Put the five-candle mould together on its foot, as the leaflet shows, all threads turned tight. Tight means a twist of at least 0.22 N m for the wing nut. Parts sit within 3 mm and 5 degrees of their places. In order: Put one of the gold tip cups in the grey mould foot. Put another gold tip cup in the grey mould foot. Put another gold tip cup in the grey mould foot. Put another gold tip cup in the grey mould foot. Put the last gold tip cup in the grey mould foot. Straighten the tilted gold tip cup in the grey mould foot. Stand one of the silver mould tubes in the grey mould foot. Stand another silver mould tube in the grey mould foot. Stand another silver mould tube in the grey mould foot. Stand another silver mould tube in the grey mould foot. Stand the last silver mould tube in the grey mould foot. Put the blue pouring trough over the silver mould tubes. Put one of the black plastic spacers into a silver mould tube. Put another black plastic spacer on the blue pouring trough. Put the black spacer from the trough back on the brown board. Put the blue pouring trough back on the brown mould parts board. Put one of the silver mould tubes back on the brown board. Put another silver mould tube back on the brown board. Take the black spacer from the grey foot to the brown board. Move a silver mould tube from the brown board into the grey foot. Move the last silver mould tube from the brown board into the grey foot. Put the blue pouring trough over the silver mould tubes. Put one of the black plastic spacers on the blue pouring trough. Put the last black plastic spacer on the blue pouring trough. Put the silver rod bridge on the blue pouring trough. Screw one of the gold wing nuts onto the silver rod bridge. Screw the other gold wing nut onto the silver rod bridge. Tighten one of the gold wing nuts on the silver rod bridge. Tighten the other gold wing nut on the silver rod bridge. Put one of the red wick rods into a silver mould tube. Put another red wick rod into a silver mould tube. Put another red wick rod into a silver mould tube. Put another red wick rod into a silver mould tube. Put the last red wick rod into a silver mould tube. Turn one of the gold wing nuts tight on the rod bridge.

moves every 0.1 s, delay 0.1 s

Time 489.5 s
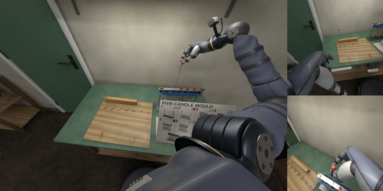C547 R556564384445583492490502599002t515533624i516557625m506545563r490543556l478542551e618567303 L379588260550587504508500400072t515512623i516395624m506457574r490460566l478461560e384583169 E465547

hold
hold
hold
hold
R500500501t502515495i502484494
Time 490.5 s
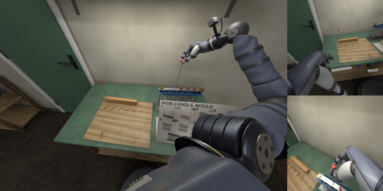C547 R556564384445583492490502599001t515534624i516557626m506545563r490543556l478542551e617567303 L379588260550587504508500400072t515512623i516395624m506457574r490460566l478461560e384583169 E465547

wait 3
R501498499501500501500
R501497498502500501500
R501498497503500501500
R501499497503500501500
R501499497503500502500
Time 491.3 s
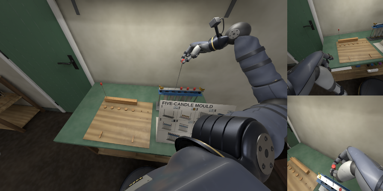C547 R557563383444583495490499599001t515534624i516557626m506545563r490543556l478542551e618568302 L379588260550587504508500400072t515512623i516395624m506457574r490460566l478461560e384583169 E465547

R501500497503500502500
R501501497503500501500
R501501497502500501500
hold
hold
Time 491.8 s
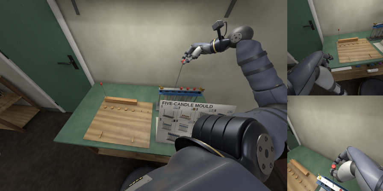C547 R557563382442581499490494599001t515534624i516557626m506545563r490543556l478542551e618571299 L379588260550587504508500400072t515512623i516395624m506457574r490460566l478461560e384583169 E465547

hold
R501501501
hold
hold
R501501500
R501502500
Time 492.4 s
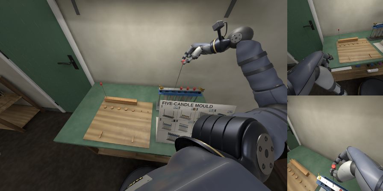C547 R557564382442581499490494599001t515534624i516557626m506545563r490543556l478542551e618571299 L379588260550587504508500400072t515512623i516395624m506457574r490460566l478461560e384583169 E465547

R500503500
R500505500
R500506500
Re499506499
R500501500
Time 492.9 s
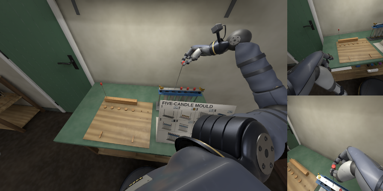C547 R558566382442582498490495599001t515534624i516557626m506545563r490543556l478542551e618571298 L379588260550587504508500400072t515512623i516395624m506457574r490460566l478461560e384583169 E465547

hold
hold
R500509500
R500519500
R500530500
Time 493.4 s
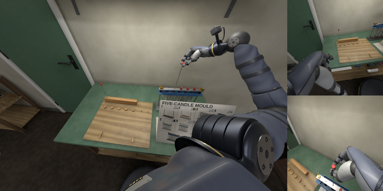C547 R558569382442581498490495599001t515534624i516557626m506545563r490543556l478542551e618573298 L379588260550587504508500400072t515512623i516395624m506457574r490460566l478461560e385583169 E465547

R500538499e501512485
R500543499e500514484
R500544500e499513485
R500545500e499511486
R499544500e499511487
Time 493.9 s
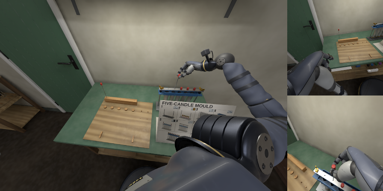C547 R557590382442581498490495599001t515534624i516557626m506545563r490543556l478542551e618579290 L379589260550587504508500400072t515512623i516395624m506457574r490460566l478461560e384583169 E465547

R499543499e499510489
R500541499e498509491
R500534500e498508494
R500524500
R500515500
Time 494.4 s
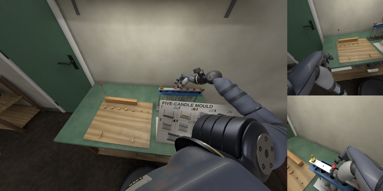C547 R557611382442581498490495599001t515534624i516557626m506545563r490543556l478542551e617584285 L379588260550587504508500400072t515512623i516395624m506457574r490460566l478461560e384583169 E465547

R500508500
R500503500
hold
R500500500
hold
Rt501513496i502487495
Rt500504499i501495499
Rt500499500i500501500
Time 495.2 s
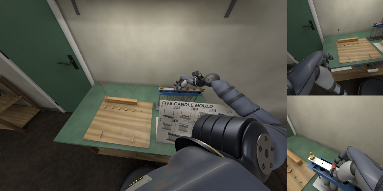C547 R557614382442581499490495599001t515534624i516557626m506545563r490543556l478542551e617584284 L379588260550587504508500400072t515512623i516395624m506457574r490460566l478461560e384583169 E465547

Rt500498500i500502500
Rt500497500i499503500
Rt500496500i499504500
Rt500496500i499506499m500499505r500498504l500500503
Rt500498500i500504499m500499504l500499503
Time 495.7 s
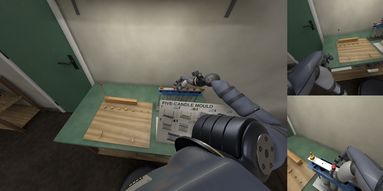C547 R557614382442581499490495599007t515531624i515561626m506545563r490543556l478542551e617584284 L379588260550587504508500400072t515512623i516395624m506457574r490460566l478461560e384583169 E465547

Rm500499508r500498507l501498506
Rr500500504
R500498500m500501504r500500503l500500503
R500489500m500500502r500500502l500500502
R497478500m500500502r500500502l500500502
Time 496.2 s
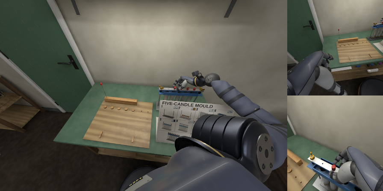C547 R557613382442581499490495599011t515529624i515565625m506543571r490541563l479540557e617584285 L379588260550587504508500400072t515512623i516395624m506457574r490460566l478461560e384583169 E465547

R487469501r500500502l501499502e501491511
R475465503500501500500m500500502r500500502e500488519
R463466506e499483528
R454470507499501500500r500499501e498479534
R449476506499501500500e496472538
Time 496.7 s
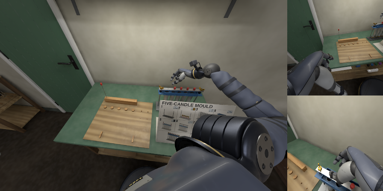C547 R547598384442581499491494599010t515529624i515565625m507543574r490541566l479539560e618578292 L379588260550587504508500400072t515512623i516395624m506457574r490460566l478461560e384583169 E465547

R448481506e494460540
R446486506499501500500e490454542
R444490505e483456544
R444494505
R444498505500502500500
